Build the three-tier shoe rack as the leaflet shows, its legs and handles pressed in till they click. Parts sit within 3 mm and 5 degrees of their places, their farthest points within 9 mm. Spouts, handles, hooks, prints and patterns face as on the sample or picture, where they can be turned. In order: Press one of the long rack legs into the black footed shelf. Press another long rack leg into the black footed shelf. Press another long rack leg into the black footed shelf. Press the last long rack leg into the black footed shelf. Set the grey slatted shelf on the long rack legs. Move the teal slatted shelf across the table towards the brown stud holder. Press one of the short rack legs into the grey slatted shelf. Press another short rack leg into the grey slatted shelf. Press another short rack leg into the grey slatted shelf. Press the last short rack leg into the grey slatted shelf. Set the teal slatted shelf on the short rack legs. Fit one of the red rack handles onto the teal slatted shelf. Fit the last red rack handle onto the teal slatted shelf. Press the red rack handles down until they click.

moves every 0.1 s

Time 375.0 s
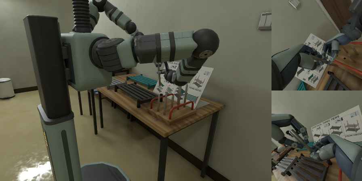C519 R539546482437517576577500564010t512524605i520546605m506548606r491537547e552500375 L535536484516599496403515483006t513471604i521453605m506454605r492466552e447450492

Rt500499500i500501500m500501500
Rt500499500i500501500m500501500 Lr500500498
Rt500497500i500503500m500503500
Rt500495499i500508500m500507499r500499502 Lr500499498
Rt500494499i500511500m500510499r500499504
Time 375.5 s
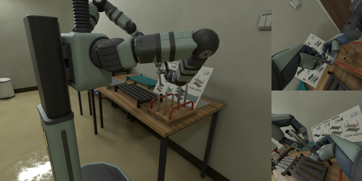C519 R539546482437517576577500564019t512520605i520551605m506552605r491536548e552500375 L535536484516599496403515483006t513471605i521453605m506454605r492466549e447450491

Ri500510500m500509499r500499504
Rt501499500m500506500r500499505 Lt500491497r500499498
hold
Rr501499504
Rt500501500
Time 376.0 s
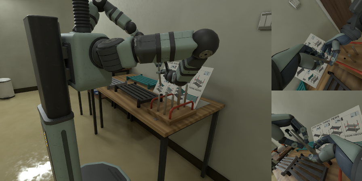C519 R539546482437517576577500564029t513518605i520559605m506560605r491534554e552500375 L535536484516599496403515483005t513471604i521452605m506454605r492465547e447450491

hold
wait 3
R499499500
R501498497
R504498494
R508497488
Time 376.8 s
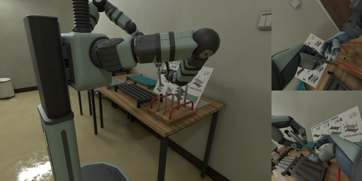C519 R541545480437517576577500564028t513519605i520560605m506560605r492534555e552500373 L535536484516599496403515483005t513471604i521452605m506454605r492465547e447450492

R512495484
R514495482
R514495481
R511496485
R507497490
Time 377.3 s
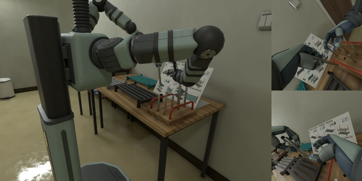C519 R548543471437517576577500564028t513519605i520560605m506560605r492534555e549499364 L535536483516599496403515483005t513471604i521452605m506454605r492465547e447450492

R503498496
hold
hold
hold
R496502502497499498500 L496499504
R494505505493497496500 L493499508
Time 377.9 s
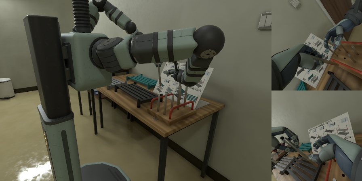C519 R548544471437519575577500564028t513519605i520560605m506560605r492534555e549498363 L535536484516599496403515483005t513471604i521452605m506454605r492465547e447450492

R492506508490495493500 L491499512
R491508509488494491500 L490499514
R491510509487495490500 L489499516
R492511508486495489500 L488500517
R494511506486495489500 L487499520
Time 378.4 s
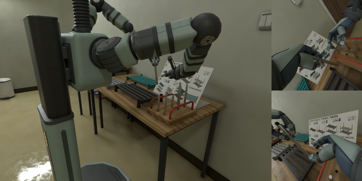C519 R545550475436544562571503571028t513519605i520560605m506560605r492534555e549489371 L530536492516599496403515483005t513471604i521452605m506454605r492465547e442449497

R497510504486496489500 L486499521
R499509502487497488500 L485499522
R501507500487497487500 L485499522
R504506498487497487500 L485499522
R506505496487498487500 L486499522
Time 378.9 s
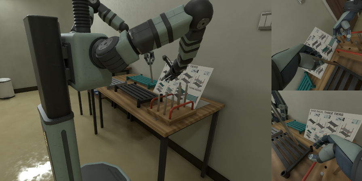C519 R546556475445570545567506574028t513519605i520560605m506560605r492534555e545477380 L523536503516599496403515483005t513471604i521452605m506454605r492465547e434450504

R508503494487498486500 L486499522
R510501493487499486500 L486499522
R512499493488500486500 L486499520
R514497491488500486500 L487499520
R516494489488500486500 L488499518
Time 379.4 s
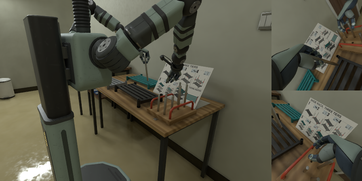C519 R552557471463589527568506573028t513519605i520560605m506560605r492534555e538466388 L517536514516599496403515483005t513471604i521452605m506454605r492465547e426452510

R518491488489500486500 L489499516
R517490489490501486500 L490499514
R515490490490502486500 L491499513
R513491491491502487500 L491499513
R512492491492501489500e489492510 L492500512
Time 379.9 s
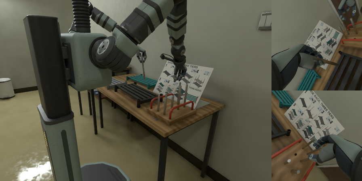C519 R562552464489599508571502571028t513519605i520560605m506560605r492534555e530457395 L511536523516599496403515483005t513471604i521452605m506454605r492465547e420453514

R510492492493501491500e492494508 L493499509
R508494494495501493500 L495499507
R504496496 L497499504
R501498498499500498500
L499499499
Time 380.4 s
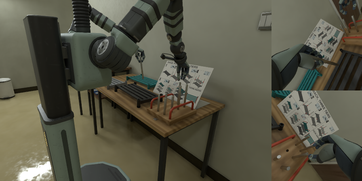C519 R566550462500600500572500570028t513519605i520560605m506560605r492534555e527455397 L509536526516599496403515483005t513471604i521452605m506454605r492465547e418454515

R499500499500500500500
hold
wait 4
R500499499 L500499498
R500499498
hold
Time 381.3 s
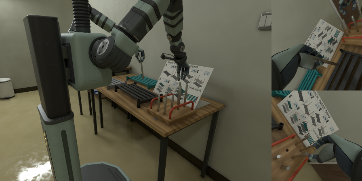C519 R567550462500600500572500570028t513519605i520560605m506560605r492534555e527455397 L509536526516599496403515483005t513471604i521452605m506454605r492465547e418454515

hold
hold
R501511498500496500500
R503524497500492500500
R503535497500493500500
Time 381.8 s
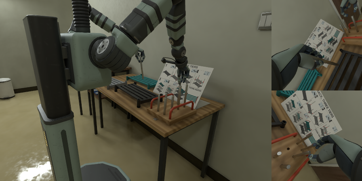C519 R567557461500600500567500575028t513519605i520560605m506560605r492534555e530457397 L509536526516599496403515483005t513471604i521452605m506454605r492465547e418454515

R502539498t500502500i500499500m500499500
R500538499500499500500t500506500i500496500m500495500
R499532499
R498525499t500505500i500496500m500495500
R498518499t500505500i500496500m500495500
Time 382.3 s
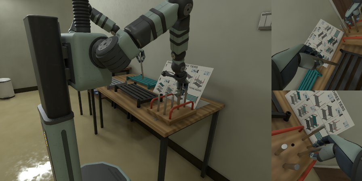C519 R568574461500600499565500576018t513525605i520555605m506555605r492534555e538468402 L509536526516599496403515483005t513471604i521452605m506454605r492465547e418454515

R499510499t500505500i500496500m500495500
Rt500505500i500495500m500495500
Rt500505500i500495500m500495500
Rt500505500i500495500m500495500
Rt500500499i499500500m500495500
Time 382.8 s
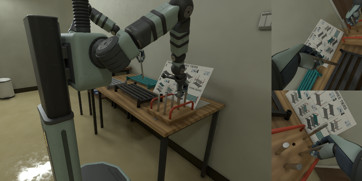C519 R568576461500600500565500576007t512530605i521550606m506547605r492534555e539470403 L509536526516599496403515483005t513471604i521452605m506454605r492465547e418454515

Ri499500500m500495500
Rt500504499i499497499m500499500
Rt501509498i500495499m499499499r500500499
Rt501512497i500494498m499498498r500500497
hold
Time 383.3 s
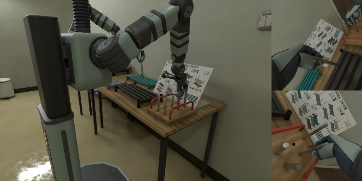C519 R568576461500600500565500576003t512532604i521551606m505544604r492534554e539470403 L509536526516599496403515483005t513471604i521452605m506454605r492465547e418454515

Rt501508498i498493498
Rt502507498i498492498r500500498
Rt502505499i498494499
Rt501502499i500498499r500500499
Rt500500499i501500500m500501500r500500501
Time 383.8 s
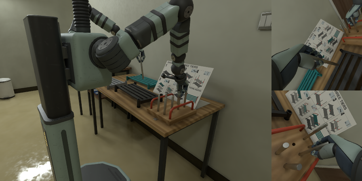C519 R568576461500600500565500576003t511532604i521551606m505543604r492534551e539470403 L509536526516599496403515483005t513471604i521452605m506454605r492465547e418454515

Ri501501499
Rt500499500i500501500m500502500
Ri500502499m500502500
Rt500497500i500503500m500504500
Rt501493500i499506500m500509501r500500501
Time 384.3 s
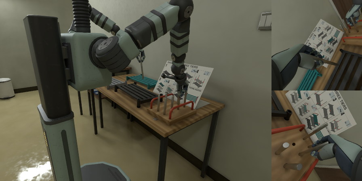C519 R568576461500600500565500576008t511530604i521554606m505547604r492534552e539470403 L509536526516599496403515483005t513471604i521452605m506454605r492465547e418454515

Ri499504500m500509501r500500502
Ri499501499m500507501r500500502
Ri499499500r500500502
hold
Ri500499500m500501500
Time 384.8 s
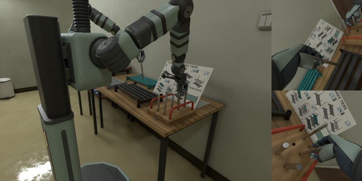C519 R568576461500600500565500576019t512524604i520556606m505555605r492534555e539470403 L509536526516599496403515483005t513471604i521452605m506454605r492465547e418454515

hold
R499500500
R498500502
R498499503
hold
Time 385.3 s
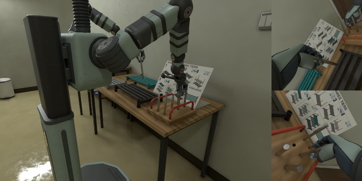C519 R568576462500600500565500576019t512524604i520555605m505555605r492534555e539470404 L509536526516599496403515483005t513471604i521452605m506454605r492465547e418454515

R499499500
Rt501501500i500499500m500499500
Rt501504500i500496500m500496500
hold
Ri500495500m500496500
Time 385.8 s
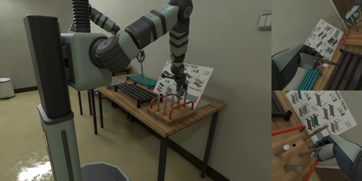C519 R568576462500600500565500576013t513527604i520552605m505552605r492534555e539470404 L509536526516599496403515483005t513471604i521452605m506454605r492465547e418454515

Rt500503500i500495500m500496500
Rt500503500i500495500m500496500
Ri500495500m500496500
Rt500498500i500495500m501500500
Ri500495500
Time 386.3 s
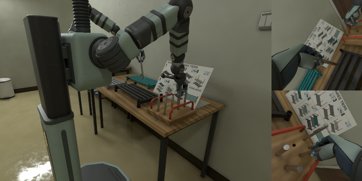C519 R568576462500600500565500576008t513527604i520546606m505549605r492534555e539470404 L509536526516599496403515483005t513471604i521452605m506454605r492465547e418454515

Rt500503499i499499499m500498499
Rt501510498i499499499m500496499r500500499
Rt501509498r500500497
Rt501508498
Rt500507498i499497499m499495498
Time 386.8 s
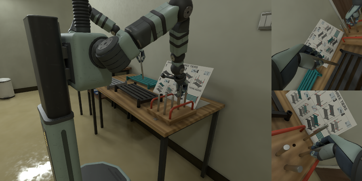C519 R568576462500600500565500576005t513529604i520546605m506549606r492534552e539470404 L509536526516599496403515483005t513471604i521452605m506454605r492465547e418454515

Rt500508498i499496499r500500498
Rr500500498
Rm500495498r500500498
Rm500494497r500500498
Rt500508497r500500498
Rr500500498
Rt500509497r500501498
hold
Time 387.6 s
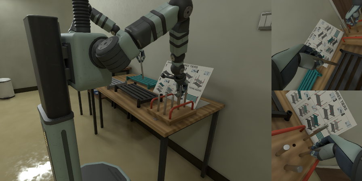C519 R568576462500600500565500576004t513530604i520545605m505548605r492534548e539470404 L509536526516599496403515483005t513471604i521452605m506454605r492465547e418454515

hold
Ri499497498r499501499
Rt500510497
hold
Rt499510497m500494497
R499498499m500493497 L500499500
